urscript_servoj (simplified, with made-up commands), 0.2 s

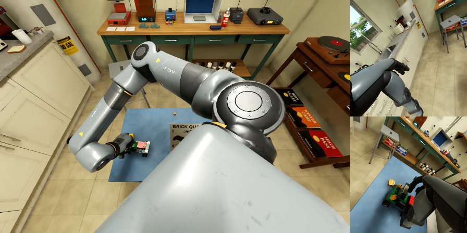R joints 83 25 -99 98 -113 95 -28, 398 -14 139, -6 3 -100, 52 -85 -6, 25, tips 17 18 107, 27 77 111, 6 44 75, -13 40 67. L joints -6 54 39 128 65 -98 11, 433 471 414, 1 0 -100, -100 0 -1, 96, tips 17 13 122, 29 -106 123, 6 -107 125, -18 -107 121. Torso joints 739. Base. Head -46 58. Camera 97 -50 720, 37 -39 -85, -72 -69 0
right: servoj([1.4553, 0.4290, -1.7263, 1.7024, -1.9715, 1.6550, -0.4870])
right: rq_move(188)
right: set_thumb([0.017, 0.018, 0.107])
right: set_index([0.027, 0.077, 0.111])
right: set_middle([0.006, 0.044, 0.075])
right: set_ring([-0.013, 0.040, 0.067])
left: servoj([-0.0994, 0.9473, 0.6748, 2.2393, 1.1360, -1.7048, 0.1991])
left: rq_move(0)
left: set_thumb([0.017, 0.013, 0.122])
left: set_index([0.029, -0.106, 0.123])
left: set_middle([0.006, -0.107, 0.125])
left: set_ring([-0.018, -0.107, 0.121])
set_torso([0.739])
set_base([0.000, 0.000, 0.0000])
set_head([-0.8104, 1.0069])

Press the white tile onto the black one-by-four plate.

right: servoj([1.4645, 0.4353, -1.7199, 1.7101, -1.9625, 1.6630, -0.4902])
right: rq_move(189)
right: set_thumb([0.018, 0.019, 0.107])
right: set_index([0.027, 0.075, 0.109])
right: set_ring([-0.013, 0.040, 0.066])
left: servoj([-0.1005, 0.9463, 0.6749, 2.2404, 1.1354, -1.7045, 0.1990])
